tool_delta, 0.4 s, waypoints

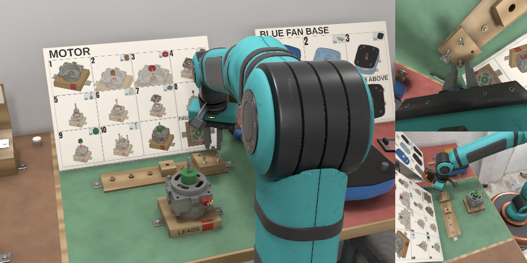R 52 599 1012, 5 97 22, -98 0 21, 18. Camera 655, 1 49 87, 100 -2 0

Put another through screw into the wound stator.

R500501500500500500482
